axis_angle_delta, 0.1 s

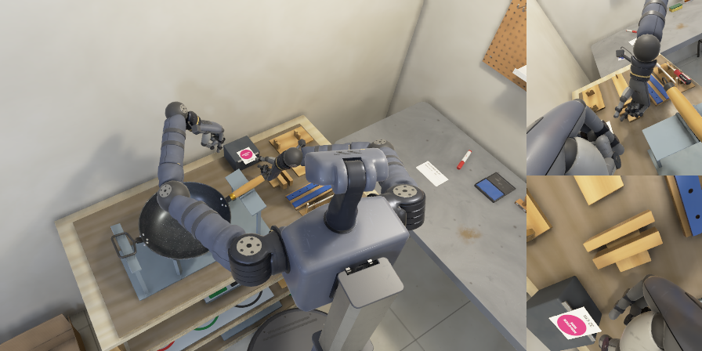R 648 -24 117, 79 55 -28, -23 -16 -96, 11, tips 15 28 124, 15 65 126, 6 44 74, -10 40 66, -21 39 60. L 621 151 296, -25 -6 -97, -21 98 0, 0, tips 21 -44 80, 17 -48 124, 6 -44 74, -10 -40 66, -22 -39 60. Base. Camera -412 401 1478, 57 -24 -78, -36 -93 2

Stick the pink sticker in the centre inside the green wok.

right position: 0.0 -0.1 0.0; rotation: -0.29 -0.85 0.45 0.4; gripper: 1.2; thumb: 0.0 0.0 0.0; index: 0.0 0.0 0.0; middle: 0.0 0.0 0.0; ring: 0.0 0.0 0.0; little: 0.0 0.0 0.0
left position: 0.0 -0.1 0.0; thumb: 0.0 0.0 0.0; index: 0.0 0.1 0.0; middle: 0.0 0.0 0.0; ring: 0.0 0.0 0.0; little: 0.0 0.0 0.1
